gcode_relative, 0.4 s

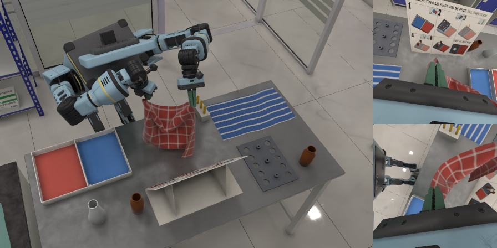R 442 -6 1171, -7 28 -96, 93 37 4, 3. L 604 124 1170, 56 -29 -78, -42 -91 4, 3. Base. Camera 1357 -607 2361, -45 42 -79, 64 77 4

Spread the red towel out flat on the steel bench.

T1 G91 G1 X0.0 Y0.0 Z0.0 A0.0 B0.0 C0.0 S5.9
T2 G91 G1 X0.0 Y0.0 Z0.0 A0.0 B0.0 C0.0 S5.7
M100 (base) -10.2 -34.1 2.7
